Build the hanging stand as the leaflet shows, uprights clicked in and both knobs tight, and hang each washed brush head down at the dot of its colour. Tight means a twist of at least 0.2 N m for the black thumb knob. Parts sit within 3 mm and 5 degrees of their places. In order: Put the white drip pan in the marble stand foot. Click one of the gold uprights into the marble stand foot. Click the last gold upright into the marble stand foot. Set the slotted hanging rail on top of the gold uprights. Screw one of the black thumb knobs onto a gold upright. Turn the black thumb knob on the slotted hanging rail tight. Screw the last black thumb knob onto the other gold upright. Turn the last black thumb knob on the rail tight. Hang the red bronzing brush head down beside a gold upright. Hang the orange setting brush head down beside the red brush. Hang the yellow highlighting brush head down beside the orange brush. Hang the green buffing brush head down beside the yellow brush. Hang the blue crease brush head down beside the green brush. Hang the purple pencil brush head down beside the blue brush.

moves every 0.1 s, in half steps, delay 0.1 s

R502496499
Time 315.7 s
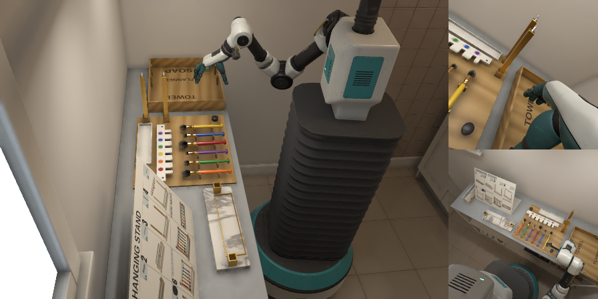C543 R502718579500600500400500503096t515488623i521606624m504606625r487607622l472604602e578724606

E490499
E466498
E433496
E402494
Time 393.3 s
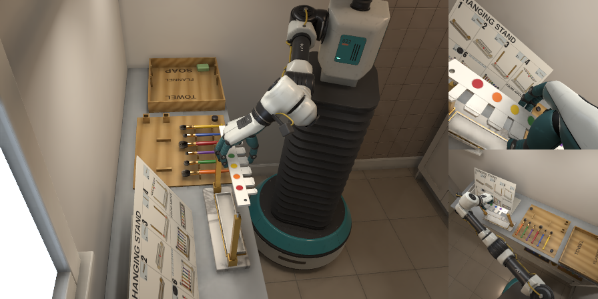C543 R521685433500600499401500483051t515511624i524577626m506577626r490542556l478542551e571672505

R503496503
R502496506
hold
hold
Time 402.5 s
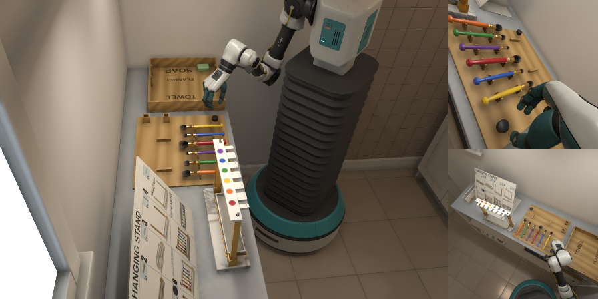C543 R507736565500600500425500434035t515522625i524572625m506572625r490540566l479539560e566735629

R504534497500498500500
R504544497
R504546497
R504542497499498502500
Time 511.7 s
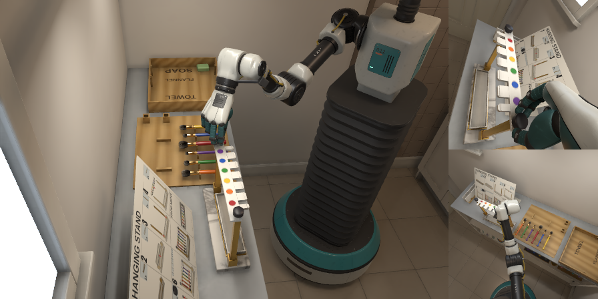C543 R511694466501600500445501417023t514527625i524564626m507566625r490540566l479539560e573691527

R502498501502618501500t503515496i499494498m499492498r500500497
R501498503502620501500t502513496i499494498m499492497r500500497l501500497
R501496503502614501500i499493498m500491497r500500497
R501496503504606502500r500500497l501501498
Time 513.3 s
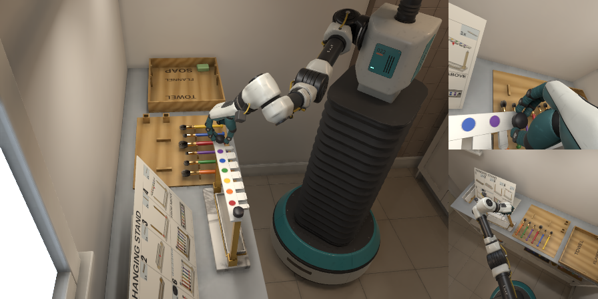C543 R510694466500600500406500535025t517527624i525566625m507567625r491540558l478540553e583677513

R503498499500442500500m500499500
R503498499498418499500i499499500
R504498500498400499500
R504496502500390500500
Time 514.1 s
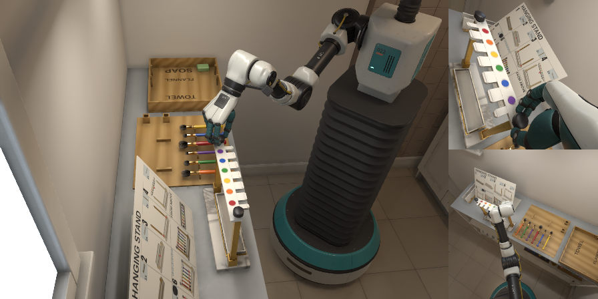C543 R510694466500600501454501411025t516527624i524566626m507567625r491540558l478540553e571690528

R504496502498406499500
R504494502496450498500
hold
Rt500501500
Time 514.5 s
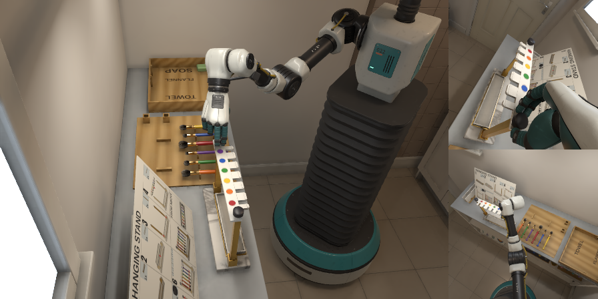C543 R510694466501600500496500400025t517526624i524566626m507567625r491540558l478540553e564684531

hold
R502496501502522501500t498500500i500494500m500495500r500500508l501499506
R502498501502568501500
R504498500502604501500t499502500i499499500m500499500l500500505
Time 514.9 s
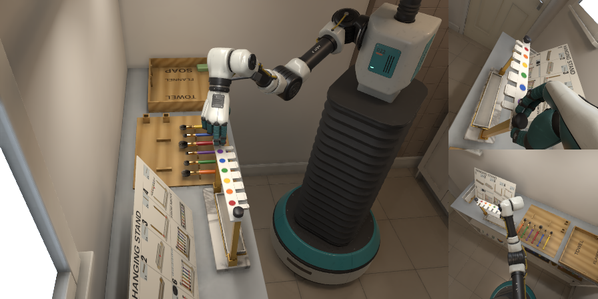C543 R510694466501600500474500404023t515526624i525563626m507565626r491540564l479538558e567688530

R505498503502616501500t501508499i499499499m499499499r499501501l500501501
R504498502502618501500t502513497i499497498m499496497r500500497l500501498
R504498502502618501500t503515496i499493498m499492497r500500497
R502496501502614501500t502513497i498492498m500492497r500500497l501500497
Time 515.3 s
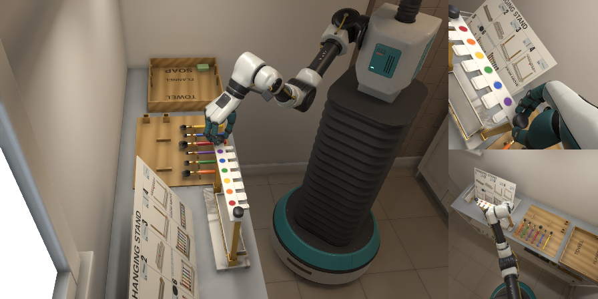C543 R511694466502600499409501459020t515530624i524564625m506566625r490540564l479540558e580691521

R503496499504608502500t502513496i498491497m500492497r500500497
R504496500504598502500r500500497l501500498
R504494502501574503500r500500497l500500498
R504494502502550501500
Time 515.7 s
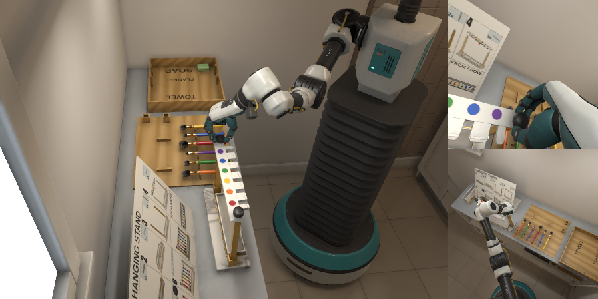C543 R510694466501600500404501528020t516529624i524563625m506565625r490540560l479540555e583679514

R505494503502540501500t501512497i499494498m500494498r500501497l500500498
R504494502500540500500t501509498i499495499m500495499l500501498
R504494500500540500500t501510498i499494499l500501498
R504496500500530500500t501507498i499496499m500496498l500500499
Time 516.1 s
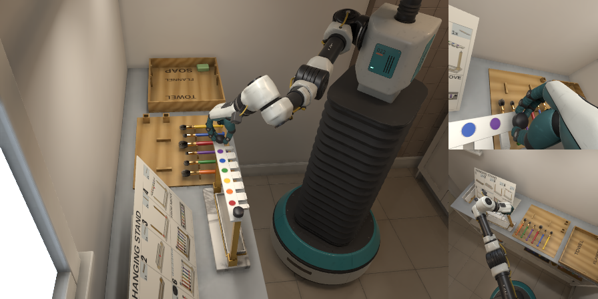C543 R510694466501600500417500556021t516529624i524563625m506565626r491541558l479540553e582666511

R506496501500500500500t500502499i500499499m500499499r500500501l500499501
R505496503500472500500t500499500i500502500m500501500
R505496503500462500500t500498500i500502500m500502500
R504496502500460500500
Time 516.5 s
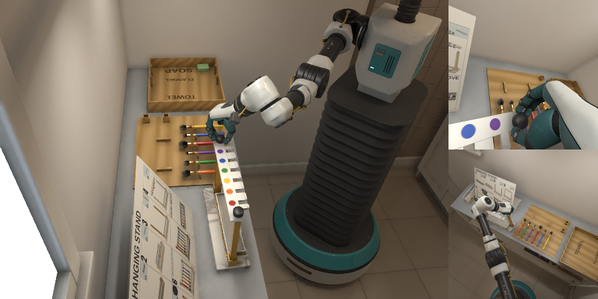C543 R510694466501600501411500545024t516527624i524566626m506567626r491541559l478539553e582672512

R504496502499460502500
R504496502499454502500
R504498500498430499500
R502498501499408497500i500499499
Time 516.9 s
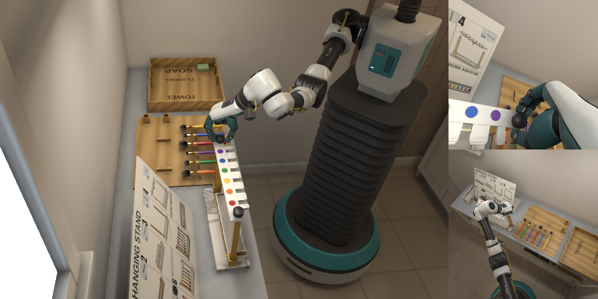C543 R511694466501600500400501507026t516526624i524567626m506568625r491541559l478539553e583684516

R501496503500394500500
R504496502499388502500
R504496502500384500500
R502496501500382500500
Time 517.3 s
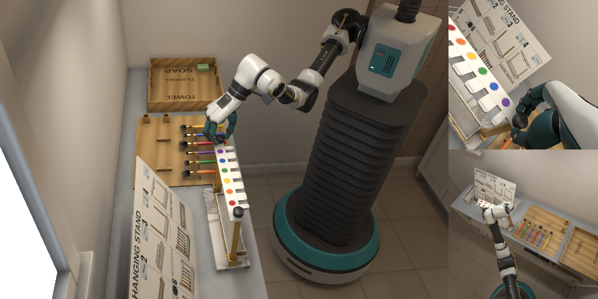C543 R510694466500600501427501431026t516526624i524566625m506568625r491541559l478539553e576692524

R502494501498382499500
R504496502498394499500t499504500i499497501m500495500r499500507l500500506
R504496502498472499500
R504496500499560497500t499501500i500496500m500495500
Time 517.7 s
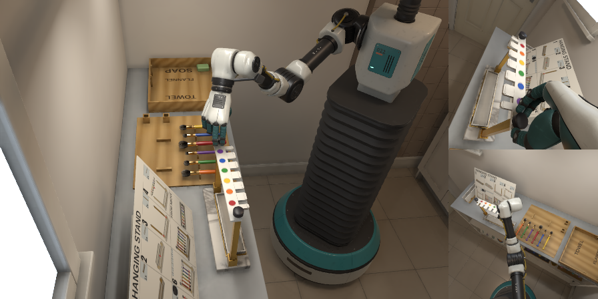C543 R510694466500600500480500402023t515528624i524565626m506565626r490540564l478539558e567687530

R505498498501606498500t500504499i500498499m500498499
R504498500500618500500t502510498i499497499m500496498r500500498l501500498
R504498502502618501500t503516496i499495498m500494497r500500497
R504498502502618501500t503514496l501501497
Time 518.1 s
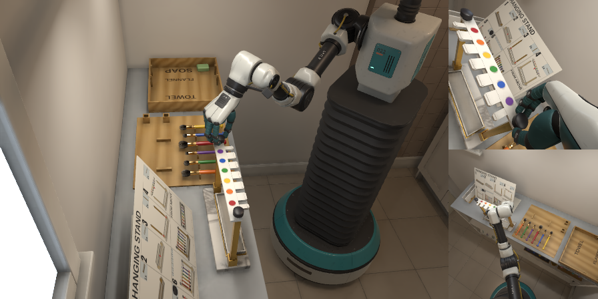C543 R510694466501600500414501448021t515529624i524565625m507565626r490541564l479539558e579692522

R503496499502614501500t503514496i499492498m499492497r500500497l501501497
R503496499504606502500r500500497
R503496499504586502500l500500498
R504496502502562501500r500501497l500500498
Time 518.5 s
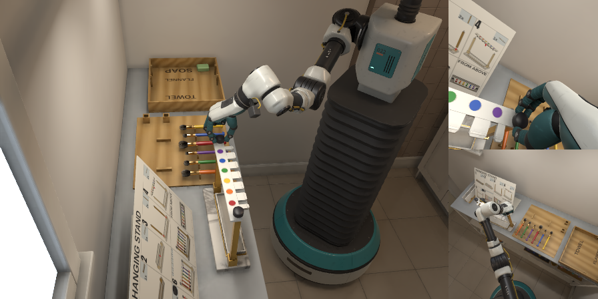C543 R510694466501600500402501522020t514529624i524564625m506565625r490541561l479540555e583681514

R504496502502546501500t504512497i498494498l500500498
R504496502502540501500t505514496r500501497l500501498
R504496502500540500500i498493498l500501498
R505496503500538500500t505513496i499494498
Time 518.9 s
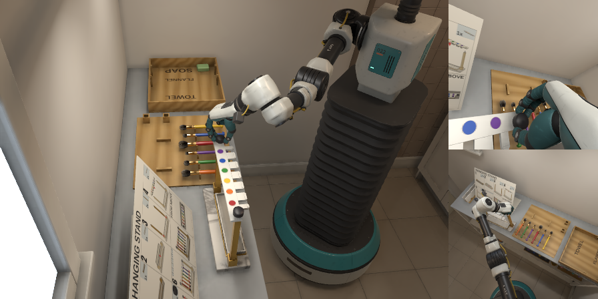C543 R510694466500600500415500552020t514529624i524563625m506565626r490542557l478541552e582669512

R505496503500524500500t502506499i500498500m500496499l500499500
R505496503500504500500t500499500i500501500m500501500r500500501l500499501
R505496503500490500500t500497500i500503500m500502500
R505496503500486500500m500502500
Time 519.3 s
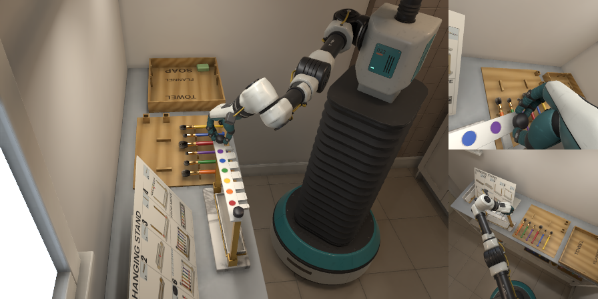C543 R510694466500600500418500558024t513527624i524565625m506567626r490542558l478540552e582665511

R505496503500486500500
R504496502500488500500
R504496500500488500500
R504496502500486500500
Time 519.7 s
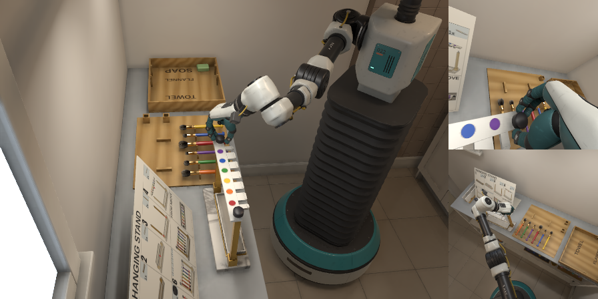C543 R510694466500600500413500549026t513526624i524566625m506568626r490542558l478540553e582670512

R504496502500486500500
R504496502500488500500
R504496500500488500500
R504498500500486500500
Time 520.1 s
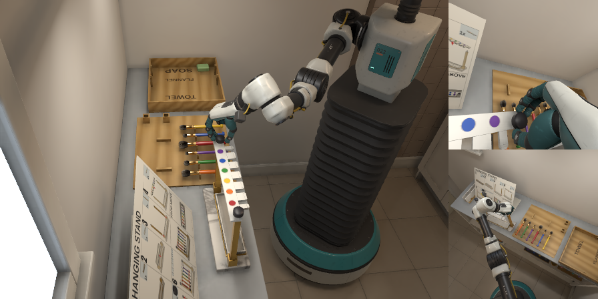C543 R510694466501600500409501541026t513526624i524567625m506568626r490542558l478540553e583674513

R504496502500486500500
R504496502499488502500
R502496501499488502500
R503496499500486500500
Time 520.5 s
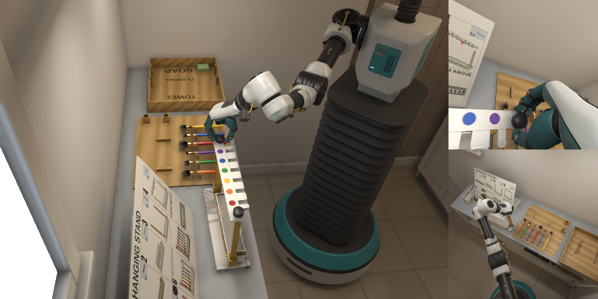C543 R510694466500600500405500531026t513526624i524567625m506568626r490542558l478540553e583678513

R504496500500486500500
R504498502500480500500
R504496502500470500500
R504496502500466500500
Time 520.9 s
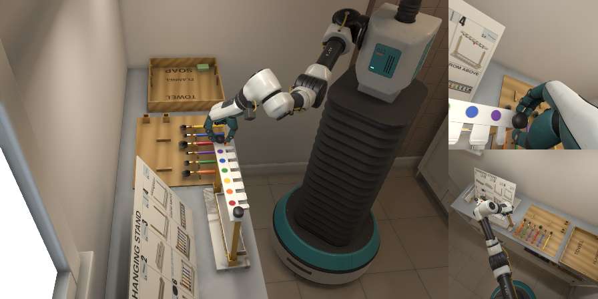C543 R510694466501600500401500515026t513526624i524567625m506568626r490542558l478540553e583682515

R504496502500466500500
R502498501500466500500
R503496499500466500500
R504496500500452500500
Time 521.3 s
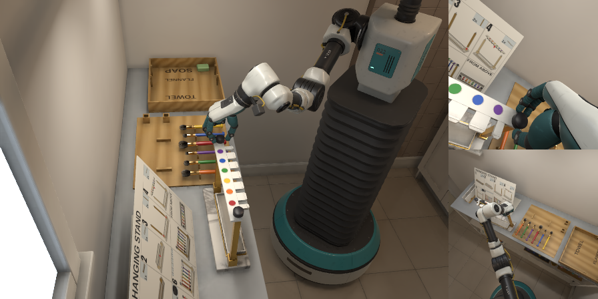C543 R510694466501600501401501489026t513526624i524567625m506568626r490542558l478540553e583687517

R504496502498422499500
R503498504498398499500
R501496503498390499500
R502496501498388499500
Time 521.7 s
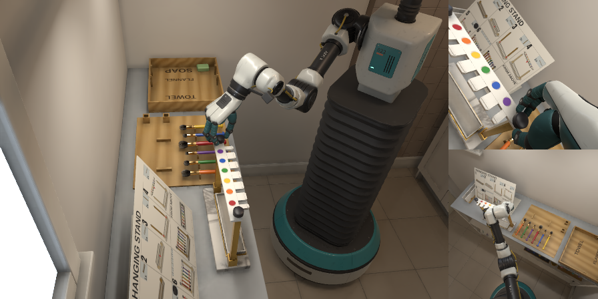C543 R510695466501600501431501428026t513526624i524567625m506568626r490542558l478540553e575692525

R503494499498390499500
R504494500498410499500i500501500r500500502l501500502
R504494502498454499500
Rt501500500r500499504l501499503
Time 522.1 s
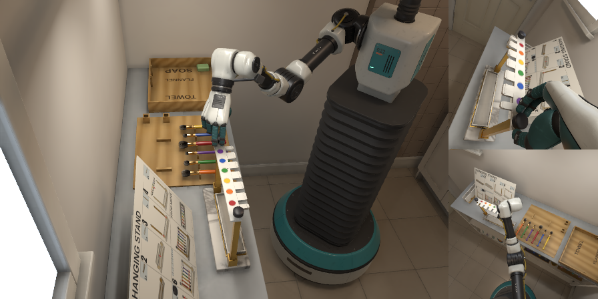C543 R510694466500600501485501401026t514526624i524567625m506568626r490541560l478540554e566686531

Rr500499505l501498503
Rr500499505
Rt501504500i500496500m500494499r500500504l500500504
Rr500500502
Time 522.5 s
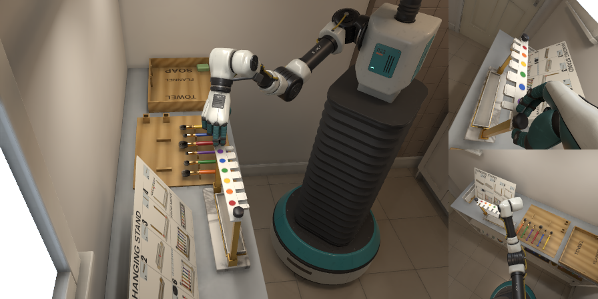C543 R510694466501600500486500401025t514527624i524567625m506567626r490540565l479538558e566686531

Ri500496500m500494499
Rt501500500i499500500m500499500
Rt501514496i498494498m500493497r500500499l500500499
Rt503529489i498486495m500486493r500500497l501500497
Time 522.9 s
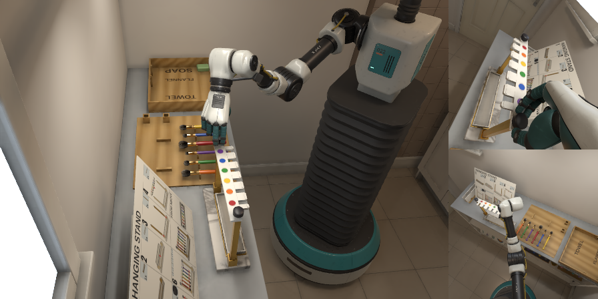C543 R510694466501600500486501401022t515528624i523564625m506565626r490540566l479539560e566686531

Rt505540481i497480492m499480490
Rt505538482r500500497l501501497
R504494500499504502500m499480491r500500497l501500497
R503494499499512502500t504534485i498482494m501482492
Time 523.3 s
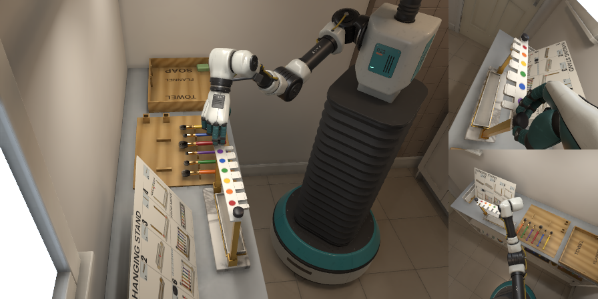C543 R510694466500600500484500401018t514530623i523563625m504563625r490540562l479540556e566686531

R503494499500526500500t505537482i498480493m501481491r500500497l500500498
R503496499500544500500i497481493l500500498
R504496500500554500500t506536483i496483493r500501497l500500498
R504494502500558500500t509536483l500501498
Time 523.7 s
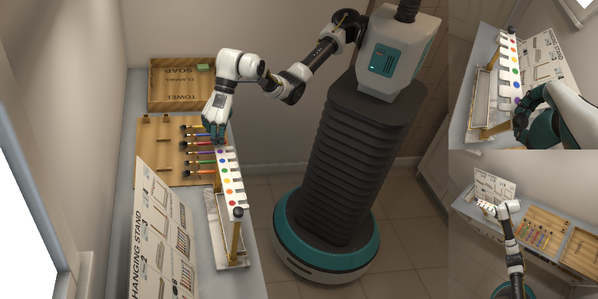C543 R511694466501600500457500410018t510530623i524561625m506565625r490540559l479539553e570690529

R502496501502560501500t511538482i497483493m499479490r500501498
R502496501502560501500t512538482m499478489
R502496501502552501500t513538481m498478489r499501499l500501499
R504496502502536501500
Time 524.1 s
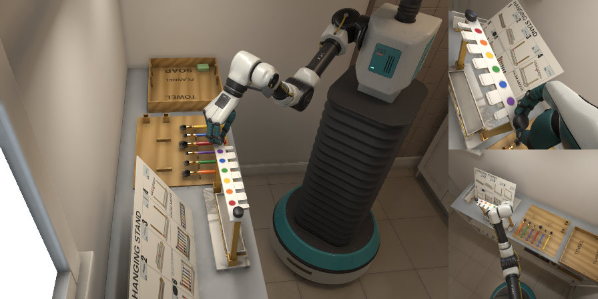C543 R511694466501600500424500435017t507531623i526560624m511565625r490541557l479541552e577692524

R503494504502524501500t517538482i495485494m494476489r499501499l500501499
R502496501500492500500
Rt518538481m499477488r500501499
Rt517538481i496482493m505484492
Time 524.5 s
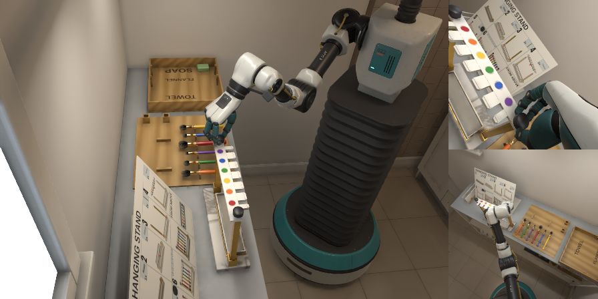C543 R511694466501600500423500437015t510531623i525562625m500561624r490542556l478542551e577692524

hold
R504496497500500500500i495480491
R504496497500494500500t508522492i496488496m501490496
R504496497500482500500t500502500i499499500m499498500
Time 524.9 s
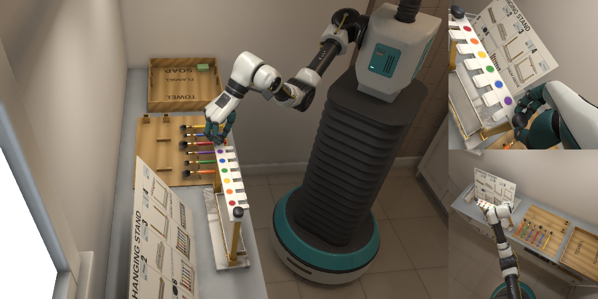C543 R510694466501600500424500435017t512531623i525563625m504562625r490543556l478542551e577692524

R505496498500474500500t499498500i500502500m499501500
R505494498500474500500t499497500i500504500m499504500
R505494498500482500500t501494500i500507500m500508500r500499502l500499501
R504494500500492500500t503494500i499506500m502508500r500499504l500499504
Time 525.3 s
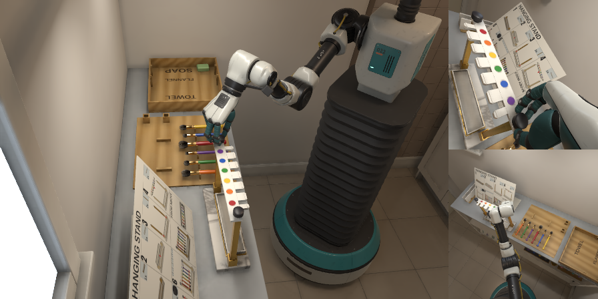C543 R510694466501600500436500423026t511526624i526567625m502566625r490542556l478541551e574692526

Rt503496500i499503500m503504500l500499503
Rt502500501i499500500r500499506l501499505
Ri499499500m502499500l500500503
Rt501501500r500499505l500500503
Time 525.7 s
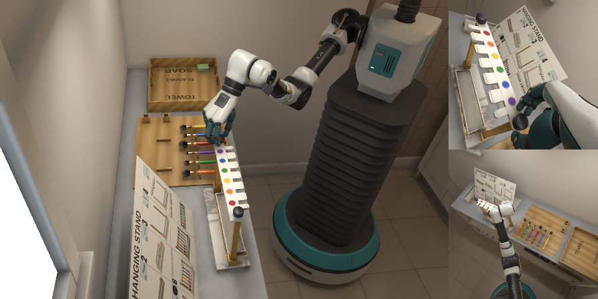C543 R511694466501600500437500423032t514523625i524570626m506571625r490541563l478540556e574691526

Rr500500502l500500502
R502486501r500500502
R503476504499498502500t500503500i500497500m500497500l501499502
R500468518499494502500t501509499i499495499m500496499l501499501
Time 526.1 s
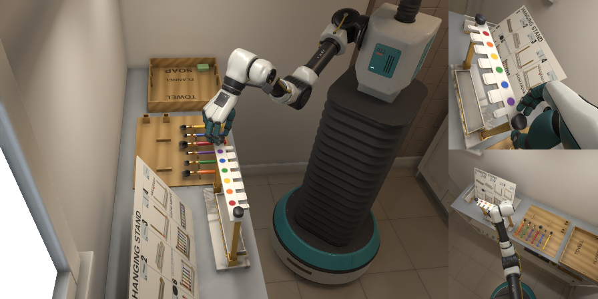C543 R510692466501600500437500422030t515524624i524569625m506569625r490540566l478540558e574690526

R496468538496490503500t500502500i500498500m500497500l501499501
R489486566495482506500t501509498i499494499m500495498r500500499
R485514587495474509500t500498501i500501501m500500501r500500501
R485540591495470511500
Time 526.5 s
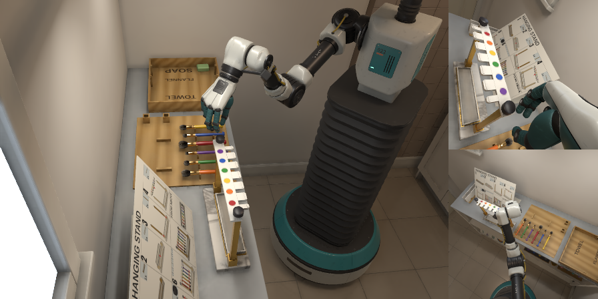C543 R508690479496600497448495415018t516531623i523564625m506565624r490540566l479539559e567696537

R487556588495470509500i501503500m500502501
R490564578498470508500
R494570569499472506500
R495574563502472505500
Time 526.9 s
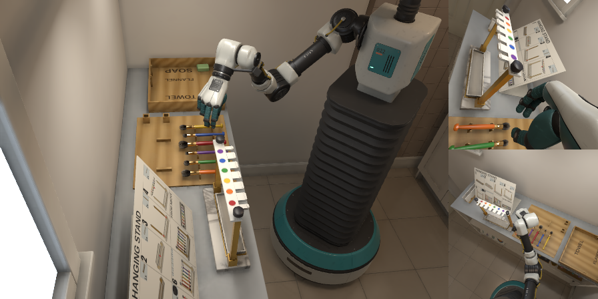C543 R504704496491599493468490406024t515527625i524567625m506567625r490540567l479539560e561707564

R493576562503472504500r500500499
R492580563504470502500
R494582564507466499500
R493578566508466497500
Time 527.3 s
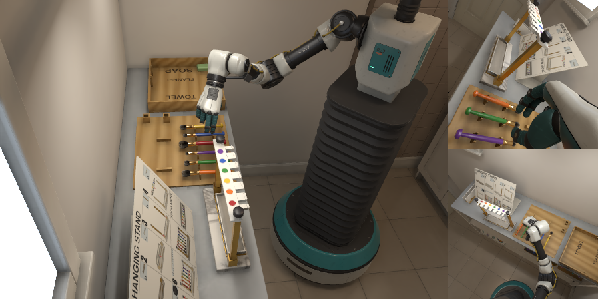C543 R503722510490599495491494401025t515527625i524567625m506567625r490540566l479539559e559708587

R491570565509466496500
R494552551507474495500
R496530534505482496500
R500512518503490499500
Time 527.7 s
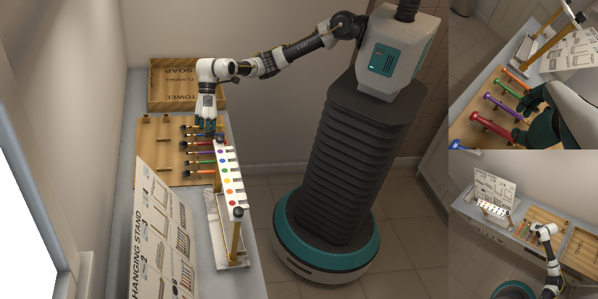C543 R501735521494600498511499401025t515527625i524567625m506567625r490540566l479539559e558705595

R502500505
hold
hold
R502508501
